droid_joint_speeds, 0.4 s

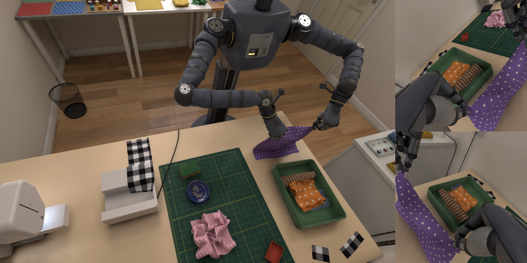R joints 68 39 -79 115 51 -63 58, 493 -30 957, -11 19 -98, 91 41 -2, 0, tips 14 40 126, 17 51 125, 6 45 63, -10 43 56, -22 42 51. L joints 63 63 -72 114 72 -51 27, 501 190 958, -11 -18 -98, -88 47 1, 0, tips 13 -42 125, 16 -53 126, 6 -45 62, -10 -43 56, -22 -42 51. Torso joints 728. Base. Camera 874 -573 1677, -54 23 -81, 28 96 8

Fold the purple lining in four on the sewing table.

[-0.14, 0.03, -0.05, 0.12, -0.17, 0.00, 0.12, 1.00, 0.000, 0.000, 0.000, 0.000, 0.000, 0.000, 0.000, 0.000, 0.000, 0.000, 0.000, 0.000, 0.000, 0.000, 0.000, -0.15, 0.08, -0.05, 0.13, -0.16, 0.10, 0.10, 1.00, 0.000, 0.000, 0.000, 0.000, 0.000, 0.000, 0.000, 0.000, 0.000, 0.000, 0.000, 0.000, 0.000, 0.000, 0.000, 0.000, 0.000, 0.000, 0.000]
